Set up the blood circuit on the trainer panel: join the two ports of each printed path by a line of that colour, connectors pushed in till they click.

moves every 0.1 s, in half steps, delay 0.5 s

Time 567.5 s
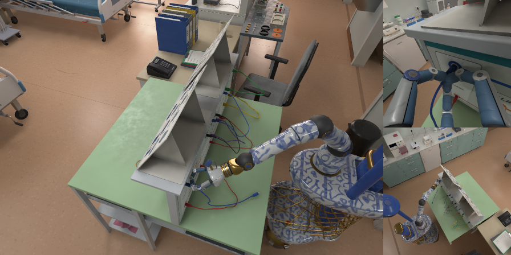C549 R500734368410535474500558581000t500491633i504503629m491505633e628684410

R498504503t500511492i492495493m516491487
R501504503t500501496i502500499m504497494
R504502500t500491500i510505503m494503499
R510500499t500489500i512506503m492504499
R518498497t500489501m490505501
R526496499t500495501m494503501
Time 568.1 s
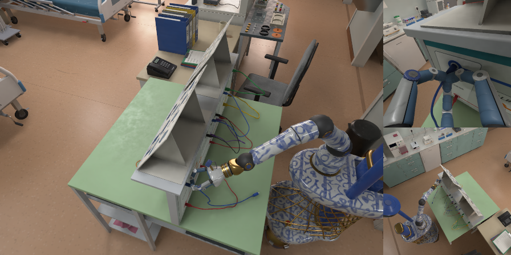C549 R500734368410535475500558581000t500491633i504503629m491505634e628684409

R533494503503500499500t500499500m498501501
R546488516508500498500t500501500
R560488532514498497500
R562490556520498493500t500501500
R555494575526498492500
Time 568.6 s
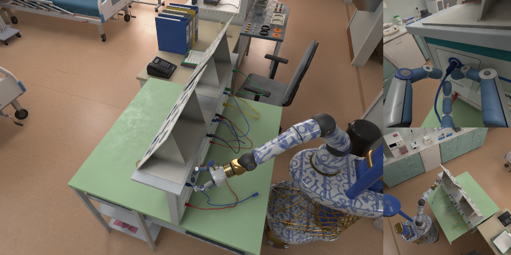C549 R503734368410536475501558581021t500480633i515509632m484509632e630682410

R553498583528496491500
R554498586529496490500
R554498586528496489500
R552498585528494489500
R550498588529494487500
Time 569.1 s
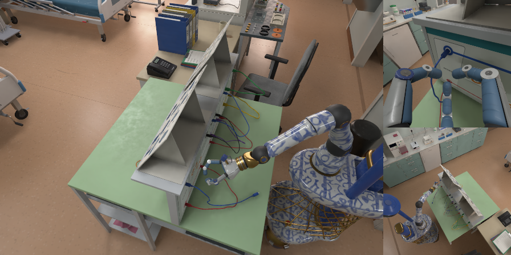C549 R517732377411541479501548588023t500481633i517509632m483510633e642673413

R553498587527494486500
R554498586524492487500
R552498589524492487500
R552498589525492485500
R554496586525490485500
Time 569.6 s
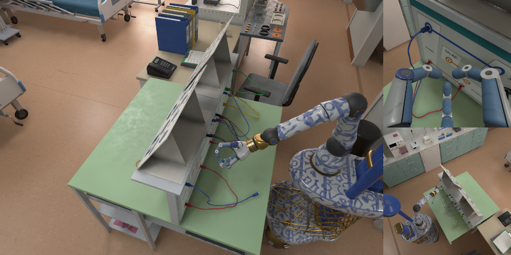C549 R532731401416553487499523597022t500481633i517509632m483510633e656665421

R553498587524488487500
R553498587523488486500
R554498586522490483500
R553496587521488485500
R553496587521488485500
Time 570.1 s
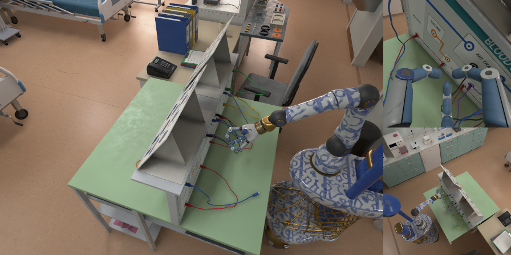C549 R548731426424565495491497600022t500481633i517509632m483510633e672660430

R554496586519488484500
R547496577516488484500
R540498566514488488500
R531498553512492488500
R523498539508494491500
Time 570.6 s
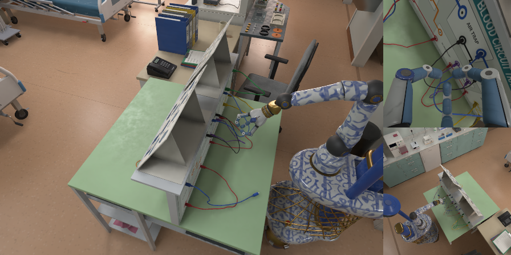C549 R561730448433574500479481596022t500481633i517509632m483510633e679660434

R513500522
hold
hold
hold
hold
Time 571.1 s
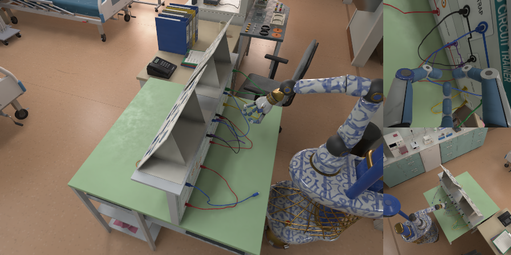C549 R573730466442581504466472590022t500481633i517509632m483510633e684660436

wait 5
B499503501
B499507501
R499498497 B500510500
B500513499
R500500500 B499517500
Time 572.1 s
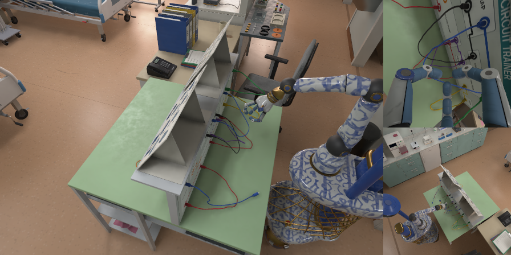C549 R574730468442582504465471589022t500481633i517509632m483510633e684660436

B499520500
B499523500
B499526499
B499529499
B499531500
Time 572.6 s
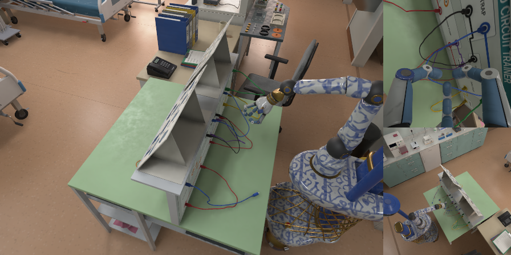C549 R572730464442582504465471589022t500481633i517509632m483510633e682660432

B499534500
B498537500
B498540499
B498542499
B498544499
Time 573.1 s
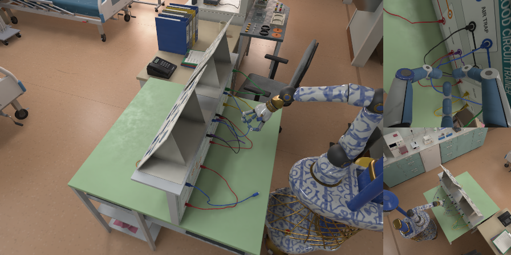C549 R569729451442582504466471589022t500481633i517509632m483510633e679660419

B498546500
B499547500
B498549499
B498551499
B498552499
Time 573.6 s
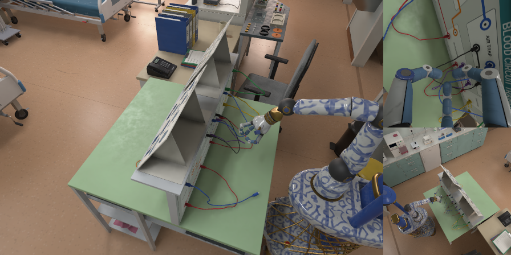C549 R562730429442582504466471589022t500481633i517509632m483510633e671660394

B498553499
B498554499
B498555500
B498554500
B497555499
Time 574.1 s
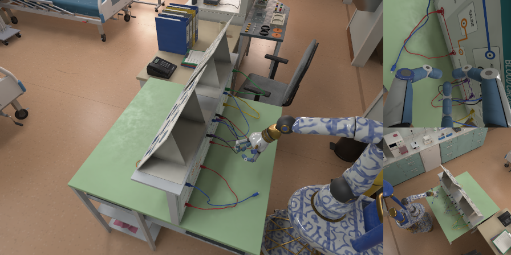C549 R555729405442582504466471589022t500481633i517509632m483510633e665660373

B497555499
B498555499
B498554499
B498553499
B498553500
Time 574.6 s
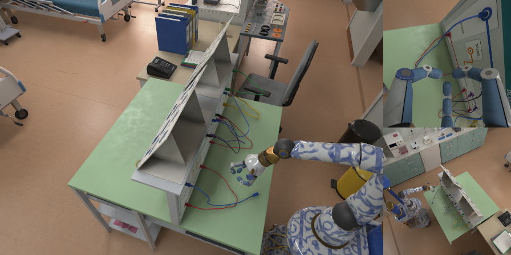C549 R547730377442582504466471590022t500481633i517509632m483510633e656660344

B498552500
B498551499
B498549499
B498547500
B498545500
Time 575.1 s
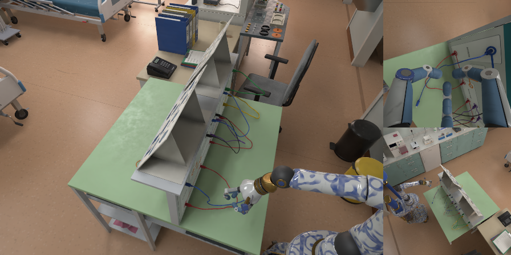C549 R538730348442582505466471590022t500481633i517509632m483510633e647660315

B498544499
B498542499
B499539499
B499536500
B499534500
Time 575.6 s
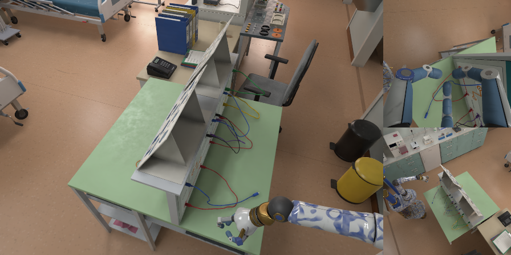C549 R530730322442582505467471590022t500481633i517509632m483510633e639660288

B498531500
B498528499
B499525499
B500523500
B500519500
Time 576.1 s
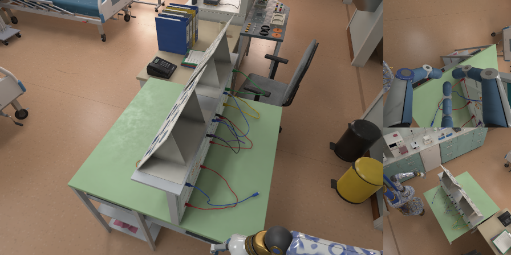C549 R523730301442582505467471590022t500481633i517509632m483510633e633660267

B499516500
B499512500
B499509500
B500506500
hold
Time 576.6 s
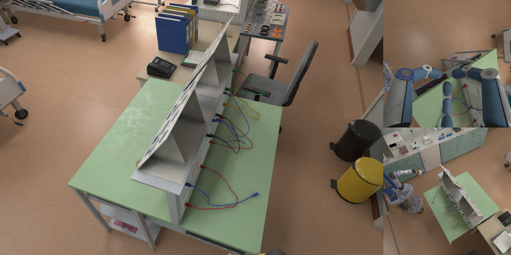C549 R519730286442582505467471590022t500481633i517509632m483510633e628660252

B504504500
B512512499
B521522499
B528530500
B534536500
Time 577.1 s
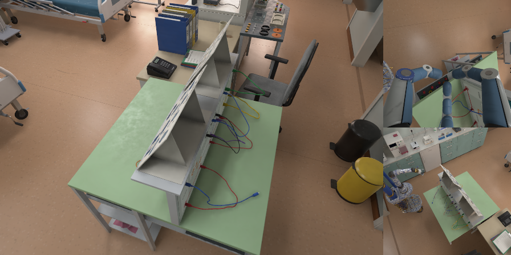C549 R517729280442582505467471590022t500481633i517509632m483510633e626660246

B539541499
B542544499
B543545499
B542544499
B539541499
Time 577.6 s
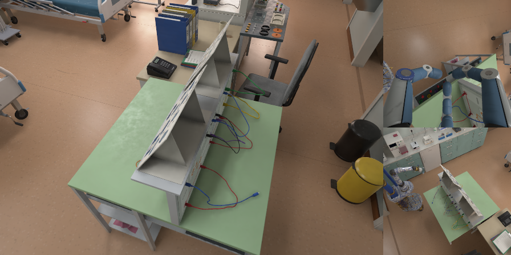C549 R504729274442582505467471590022t500481633i517509632m483510633e610660238

B534536499
B527529499
B520521500
B512512500
hold
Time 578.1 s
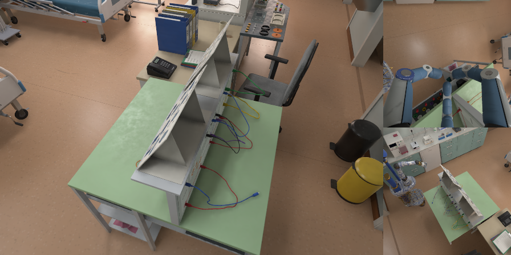C549 R477730261443582505467471590022t500481633i517509632m483510633e586660226

B504500500
B508499500
B514500500
B519500500
B524500500
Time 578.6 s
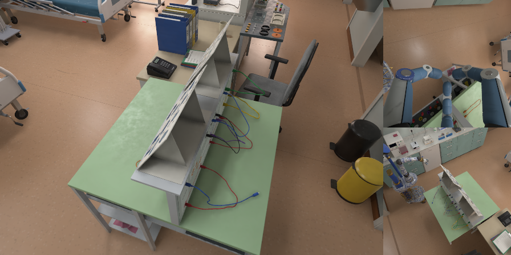C549 R459730252443582505467471590022t500481633i517509632m483510633e568660218

B528500500
B532500501
B536500501
B539500500
B542500500
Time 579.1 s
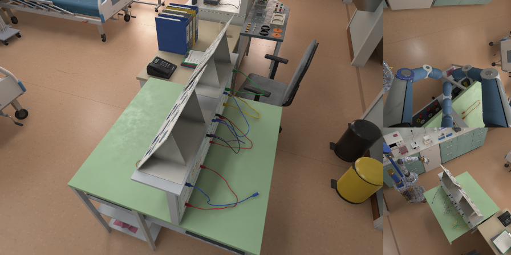C549 R454729254442582505468471590022t500481633i517509632m483510633e563660220

B544500500
B546500500
B548500501
B548500501
B549500500
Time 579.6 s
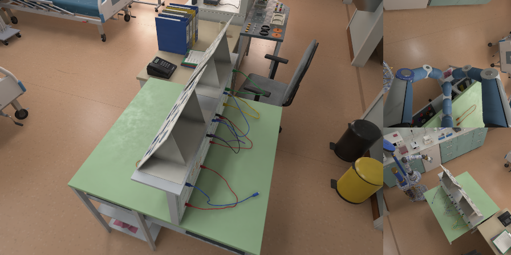C549 R436729261442582505467471590022t500481633i517509632m483510633e545660226

B548500500
B548500501
B546501501
B545500500
B542500500
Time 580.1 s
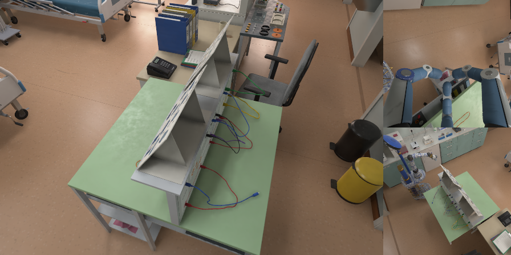C549 R412730269442582505467471590022t500481633i517509632m483510633e521660235

B539500500
B536500500
B532500500
B528500500
B524500501
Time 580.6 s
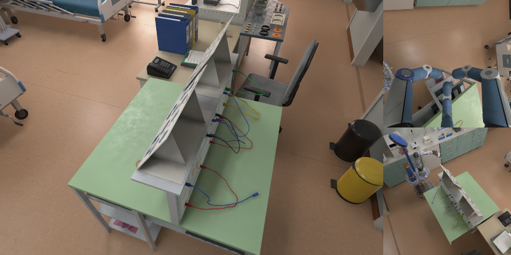C549 R387729278443582505467471590022t500481633i517509632m483510633e496660244

B519500501
B514500500
B509500500
hold
B502501497
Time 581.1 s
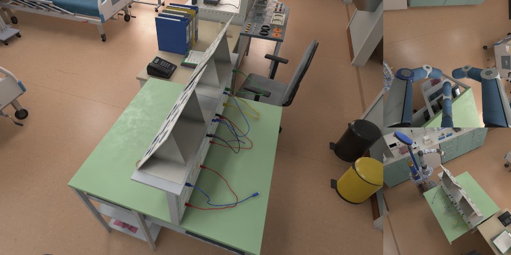C549 R369730284443582505467471590022t500481633i517509632m483510633e478660250

B505503490
B510506482
B514509474
B518512467
B523514459
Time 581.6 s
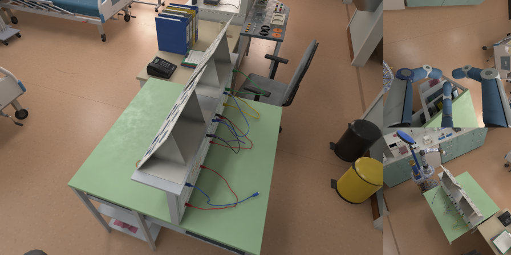C549 R362730287443582505467471590022t500481633i517509632m483510633e472660253

B526516453
B529518447
B533520440
B536521435
B539523431
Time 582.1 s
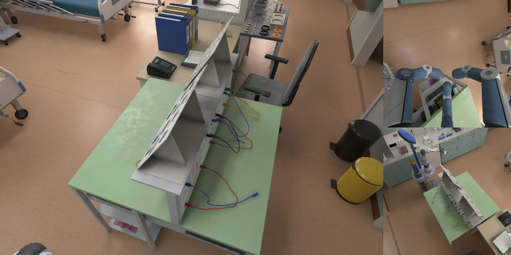C549 R360729295443582510474471592022t500481633i517509632m483510633e466660252

B541524427
B543525424
B544525421
B545526419
B545526419
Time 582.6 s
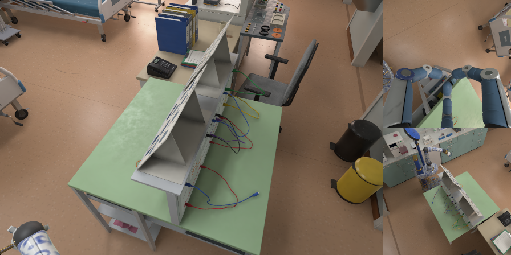C549 R354729318446582521495471596022t500481633i517509632m483510633e448660254

B545526420
B545526420
B544525421
B543524423
B541524427
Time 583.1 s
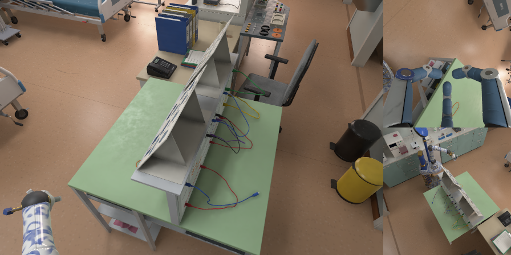C549 R354729351455582536523471593022t500481633i517509632m483510633e426660261

B538523432
B536521435
B533519441
B529518447
B525516454
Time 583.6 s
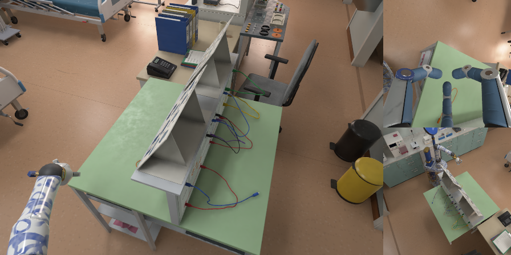C549 R365729383468582548550471582022t500481633i517509632m483510633e406660276

B522514460
B518511467
B514509475
B509506483
B505503490
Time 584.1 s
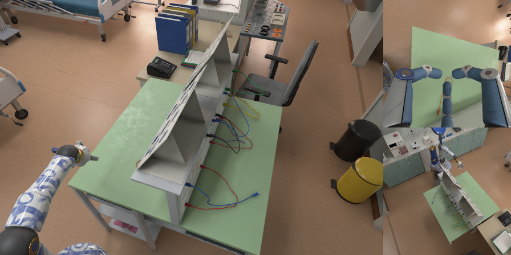C549 R380730405481582554568471567022t500481633i517509632m483510633e394660292

hold
hold
hold
B501503500
B503512500
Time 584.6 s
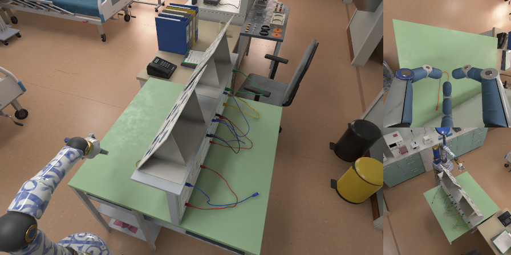C549 R389730415487582556576471559022t500481633i517509632m483510633e390660300

B507525500
B510537499
B513546499
B514550500
B513550500
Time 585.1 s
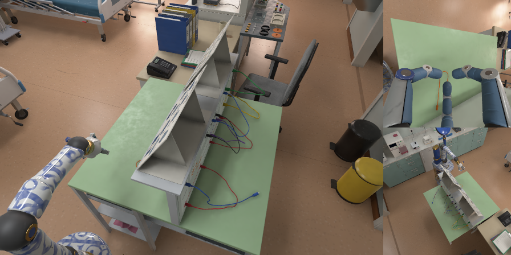C549 R389729415487582556576471558022t500481633i517509632m483510633e389660301

B512546500
B510537500
B507525500
B503512500
hold
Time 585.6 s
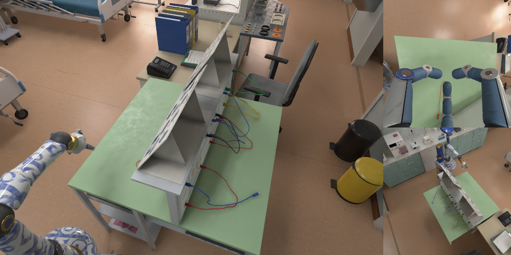C549 R369730422488582556576471558022t500481633i517509632m483510633e369660307

hold
hold
hold
hold
hold
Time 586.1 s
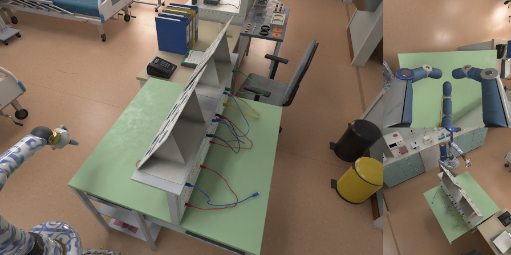C549 R351730427488582556576471558022t500481633i517509632m483510633e352660313

R510504499500506500500
R519508495500512500500
R527510493500516500500
R532514493500518500500
R539518493500522500500
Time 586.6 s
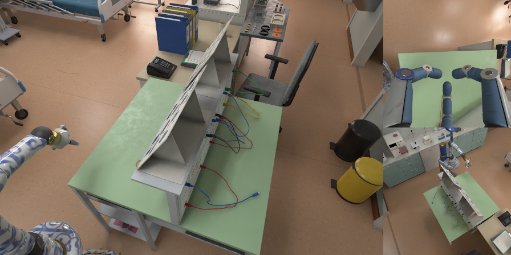C549 R352730427488582556576471558022t500481633i517509632m483510633e352660312

R547520491500528500500
R557524487498532499500
R564528487498538499500
R576532485498546499500
R585536483498550499500
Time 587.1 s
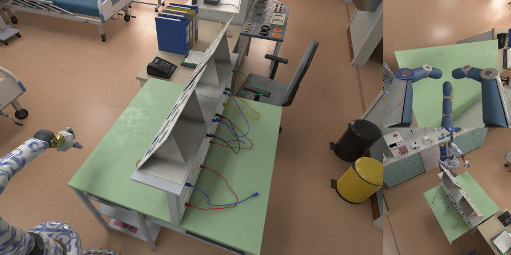C549 R359732426495582558583471547022t500481633i517509632m483510633e352660311

R589538483500552500500
R591538485500552500500
R592540483498552499500
R592538483498554499500
R591538485498554499500
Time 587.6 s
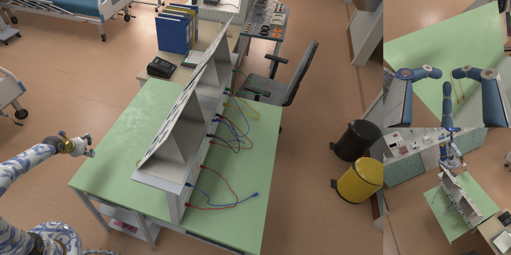C549 R378740422516582555595472515022t500481633i517509632m483510633e351660313

R593538486498554499500
R593538486501554498500
R592538483501554498500
R587536487498552499500
R586538489498552499500
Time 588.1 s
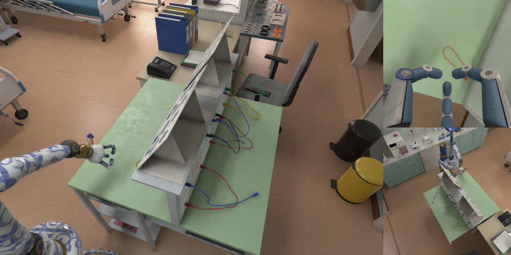C549 R403751417539583540591473468022t500481633i517509632m483510633e350660324

R583540489500552500500
R579540489500552500500
R578546491500552500500
R575556491500548500500
R566564491501538498500
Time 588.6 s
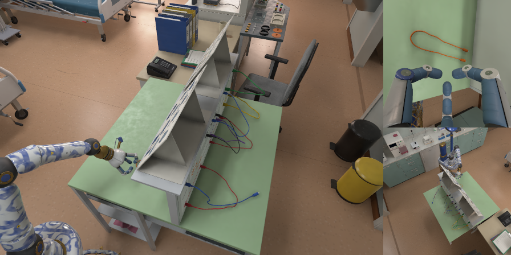C549 R431763412554583512560472425022t500481633i517509632m483510633e352669350

R556568489501528498500
R549564488501518498500
R548556487500512500500
R539548489500508500500
R530538492501506498500
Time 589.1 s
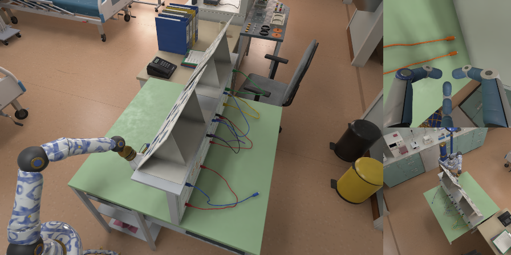C549 R450776409553584488523472407022t500481633i517509632m483510633e360683368

R516520496501504498500
hold
hold
hold
R500500500
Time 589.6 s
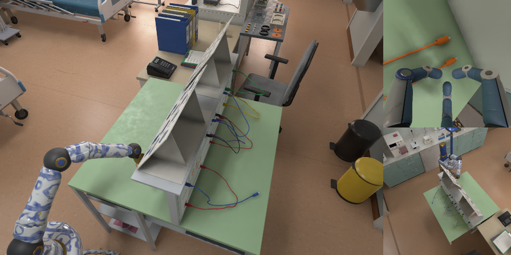C549 R463792406551583480508472404022t500481633i517509632m483510633e371699378

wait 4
R503500499500502500500
R507504500500504500500
R509506501500506500500
R507506500500508500500
R507504500500508500500
R509506501500506500500
